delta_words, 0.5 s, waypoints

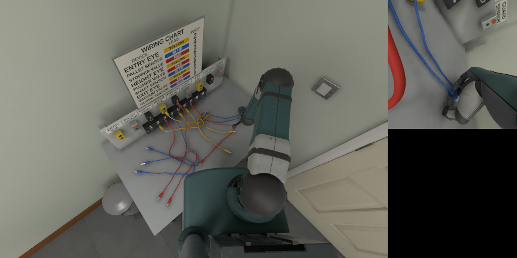R 331 944 596, 37 92 10, -16 -5 99, 9, tips 17 30 106, 18 65 107, 6 44 74. Camera 941, 0 88 47, 100 0 0

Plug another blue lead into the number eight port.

R right 1 down 1 tipaway 0 close 6t501502500i500495500m500500500
